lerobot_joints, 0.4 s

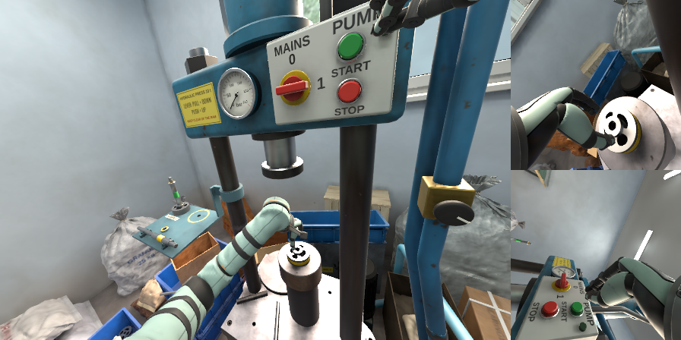R joints 109 37 -23 108 86 -56 -6, 409 95 1364, 68 69 -23, -52 68 52, 0, tips 12 33 104, 18 40 105, 4 40 105. L joints 43 46 -5 103 69 -112 69, 596 334 856, 0 0 -100, -98 -19 0, 48, tips 13 -9 104, 17 -69 105, 3 -69 105. Torso joints 158. Base. Head 43 10. Camera 196 65 1311, 66 67 -34, 66 -73 -16
{"right_j1.pos": 108.8, "right_j2.pos": 37.1, "right_j3.pos": -23.0, "right_j4.pos": 107.9, "right_j5.pos": 86.4, "right_j6.pos": -56.2, "right_j7.pos": -6.2, "right_grip.pos": 0, "right_thumb_x.pos": 11.6, "right_thumb_y.pos": 32.6, "right_thumb_z.pos": 104.2, "right_index_x.pos": 18.1, "right_index_y.pos": 39.6, "right_index_z.pos": 104.6, "right_middle_x.pos": 3.7, "right_middle_y.pos": 40.5, "right_middle_z.pos": 105.0, "left_j1.pos": 43.4, "left_j2.pos": 46.0, "left_j3.pos": -4.8, "left_j4.pos": 103.1, "left_j5.pos": 69.1, "left_j6.pos": -112.2, "left_j7.pos": 69.0, "left_grip.pos": 59, "left_thumb_x.pos": 12.9, "left_thumb_y.pos": -9.0, "left_thumb_z.pos": 104.5, "left_index_x.pos": 17.4, "left_index_y.pos": -69.2, "left_index_z.pos": 105.5, "left_middle_x.pos": 3.3, "left_middle_y.pos": -69.2, "left_middle_z.pos": 104.9, "t1.pos": 158.0, "forward.pos": 0.0, "left.pos": 0.0, "turn_left.pos": 0.0, "pan.pos": 43.2, "tilt.pos": 9.6}

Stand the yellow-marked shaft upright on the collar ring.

{"right_j1.pos": 108.9, "right_j2.pos": 37.1, "right_j3.pos": -23.0, "right_j4.pos": 107.9, "right_j5.pos": 86.4, "right_j6.pos": -56.2, "right_j7.pos": -6.1, "right_grip.pos": 0, "right_thumb_x.pos": 11.9, "right_thumb_y.pos": 36.5, "right_thumb_z.pos": 103.1, "right_index_x.pos": 18.1, "right_index_y.pos": 41.6, "right_index_z.pos": 104.6, "right_middle_x.pos": 3.7, "right_middle_y.pos": 40.7, "right_middle_z.pos": 104.6, "left_j1.pos": 34.8, "left_j2.pos": 54.4, "left_j3.pos": 4.5, "left_j4.pos": 113.0, "left_j5.pos": 80.8, "left_j6.pos": -116.7, "left_j7.pos": 71.5, "left_grip.pos": 45, "left_thumb_x.pos": 12.9, "left_thumb_y.pos": -13.8, "left_thumb_z.pos": 104.5, "left_index_x.pos": 17.3, "left_index_y.pos": -66.1, "left_index_z.pos": 105.5, "left_middle_x.pos": 3.3, "left_middle_y.pos": -66.6, "left_middle_z.pos": 104.9, "t1.pos": 158.1, "forward.pos": -0.1, "left.pos": 0.0, "turn_left.pos": 0.0, "pan.pos": 43.1, "tilt.pos": 9.7}
